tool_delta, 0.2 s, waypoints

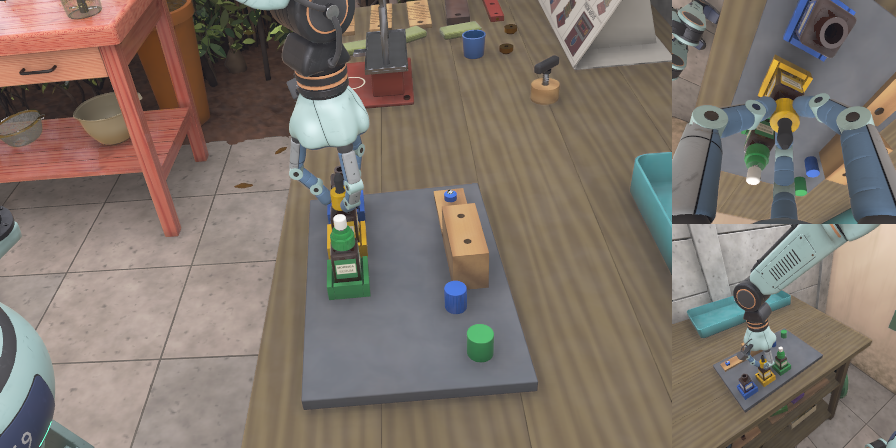R -56 498 717, 0 100 0, 100 0 -6, 19, tips 0 -16 146, 15 9 147, -17 10 147. Camera 1423, -7 60 79, 99 12 0

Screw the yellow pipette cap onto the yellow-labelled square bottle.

R500500501500500556485t500513494i483491490m517489490
